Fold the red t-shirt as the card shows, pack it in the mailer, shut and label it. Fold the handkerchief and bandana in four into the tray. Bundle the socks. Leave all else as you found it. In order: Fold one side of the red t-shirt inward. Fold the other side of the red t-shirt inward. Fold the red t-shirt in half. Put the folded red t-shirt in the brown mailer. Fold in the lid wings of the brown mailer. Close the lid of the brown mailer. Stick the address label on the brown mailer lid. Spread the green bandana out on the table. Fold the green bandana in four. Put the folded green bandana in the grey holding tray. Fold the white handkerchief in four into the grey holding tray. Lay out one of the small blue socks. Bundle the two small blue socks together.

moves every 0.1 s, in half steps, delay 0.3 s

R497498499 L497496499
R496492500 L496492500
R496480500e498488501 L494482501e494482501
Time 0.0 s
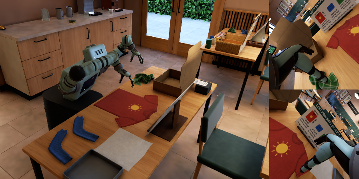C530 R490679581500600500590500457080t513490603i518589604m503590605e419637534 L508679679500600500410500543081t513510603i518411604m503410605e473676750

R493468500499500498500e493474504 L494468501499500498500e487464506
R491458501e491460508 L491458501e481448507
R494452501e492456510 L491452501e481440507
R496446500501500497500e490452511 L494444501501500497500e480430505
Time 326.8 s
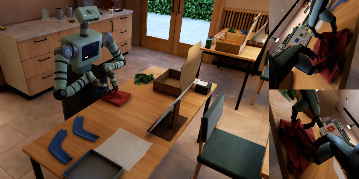C530 R450728626526595482596473491033t513516604i518563605m504561605e375697574 L465728649526595482458527586035t512484605i518437605m504437605e474707744

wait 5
R497498503504502504500 L497498503501500504500
R493498504508504509500 L495498507505498509500
R490500506511504512500 L491500511509496513500e493506495
R485502508512504516500 L487502512512494519500e489508494
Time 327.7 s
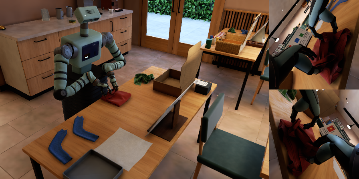C530 R449728626525595483596473491033t513516604i518562605m504562605e375697574 L465728649525595483457527586034t512484604i518437605m504438605e474707744

R482500510514506519500 L485502513513494521500
R479500513516508521500 L481502514514494522500
R478502514516506524500 L479500516516494524500
R478500514516502524500e504504504 L479498516516496524500
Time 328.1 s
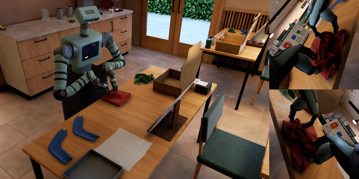C530 R446729628512599492598487485033t513516604i518562605m504562605e374699576 L462729651512599492451513586034t512484604i518437605m504438605e471708743

R481496512514502519500 L484496515514498519500
R487492506510500515500 L489492512512500513500
R491486502 L495488507
R496482498 L500484503501500501500
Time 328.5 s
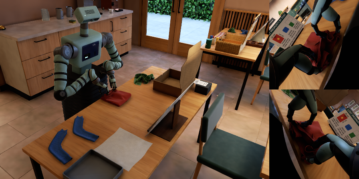C530 R441730631497600502598504482033t513516604i518562605m504562605e373701578 L458730655496600502448496585034t512484604i518437605m504438605e464711741

R502478496 L504478502
R505474493499500499500 L507472499499500499500
R509470492497500497500e507506507 L512470495497500497500e508500485
R512470492497500497500e475546565 L514472495497500497500
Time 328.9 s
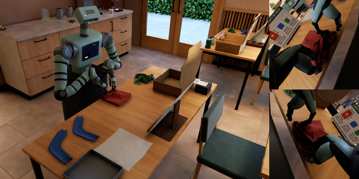C530 R440727631492599506598509482033t513516604i518562605m504562605e374701578 L457727656491599506448490585034t512484604i518437605m504438605e462712739

R512476492497500497500e456568608 L513476497499500496500
R505482490e465556606 L509480498
Re481530563 L506488498499500499500
L501496499
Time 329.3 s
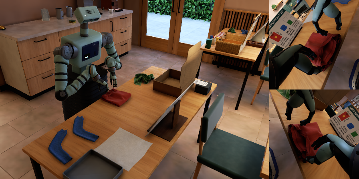C530 R443721629494600505598507482033t513516604i518562605m504562605e370709590 L460721655494600504448493585034t512484604i518437605m504438605e464713736

R500498500
R500498500
hold
hold
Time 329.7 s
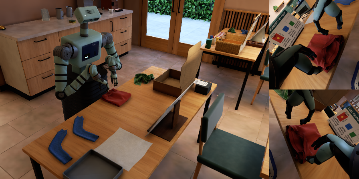C530 R443720628494600504598507482033t513516604i518562605m504562605e368712598 L461720654494600504448494585034t512484604i518437605m504438605e464713735

R507494493499502499500t500494500i500506500m500506500 L509496495499498499500t500506500i500495500m500494500
R518492487497504497500m500507500 L521492487497496497500i500494500m500493500
R528492478496506496500 L531492478496494496500
R539492471495508494500t500497500 L540492473498492494500
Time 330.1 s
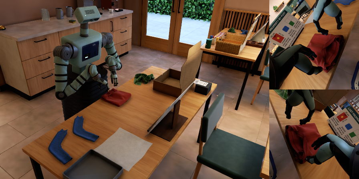C530 R444719627494600504598506481035t513515604i518564605m504563605e369712598 L462720654495600504448494585036t512485604i518437605m504437605e464713734

R546494465496508493500 L547492469498492494500
R549494462496510493500 L550494466495490494500e533488477
R550496463496510496500 L552496465496490496500e533486474
R552498465499510499500 L553498464497490497500e527488471
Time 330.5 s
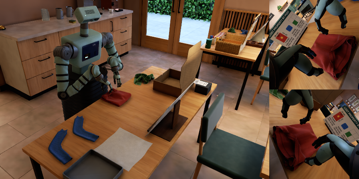C530 R454719620499600501597501475046t513510604i518568605m504569605e374711595 L473718647498600501442498582046t512490604i518432605m504431605e468712729

R553504464499510499500 L553504464499490499500e526488472
R552510465499510499500 L552510465499490499500e527486476
R546514467499510499500 L547514469499490499500
R540514473499508499500 L541516474499492499500
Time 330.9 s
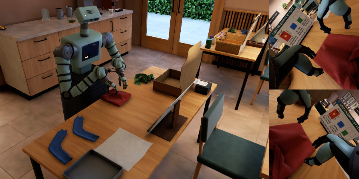C530 R465719612500600500595500468046t513510604i518568605m504569605e382709592 L483719639499600500437500577046t512490604i518432605m504431605e475709723

R530512479500506497500 L530512479499494499500
R521510484500506497500 L519510486500496500500
R510504494 L510504494
L501498499499498499500
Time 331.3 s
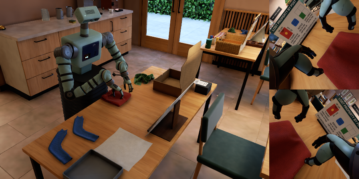C530 R474723606500600500593500462046t513510604i518568605m504569605e388707590 L493723633500600500432500573046t512490604i518432605m504431605e479707719

hold
hold
R500504500 L500504500
R503510500500502500500 L501510499500498500500
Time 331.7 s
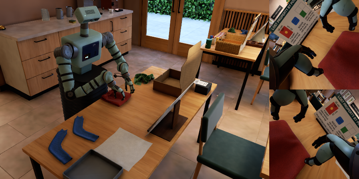C530 R476724605501600500592499461046t513510604i518568605m504569605e389707590 L494724632500600500431500572046t512490604i518432605m504431605e479707718

R506518500 L502518496500496500500
R506526500501504501500e502498496 L500526494500496500500
R503530500 L500530497
R501530501 L500530500
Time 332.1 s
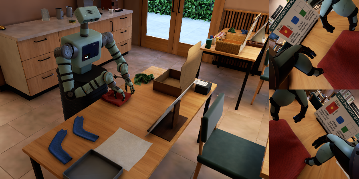C530 R477727605500600500592500460046t513510604i518568605m504569605e388707590 L495727631500600500430500571046t512490604i518432605m504431605e479707718

R500530500 L499530501
R499530501 L499528501
R499522501 L499522501e504496504
R497512500 L499514501t500501500e505496503
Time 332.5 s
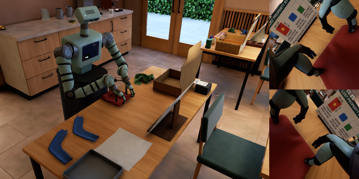C530 R477734604500600500591500459046t513510604i518568605m504569605e387707590 L495734631500600500429500571046t512490604i518432605m504431605e478707720

R497510500 L501510501
Lt501501501
Rt500499501 Lt501502501
hold
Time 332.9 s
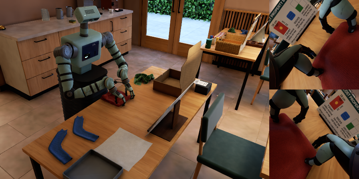C530 R477737605500600500591500459045t513511604i518568605m504569605e387707590 L495737631500600500429500571045t512489604i518432605m504431605e479707720

Lt501501501
hold
Lt502501501
hold
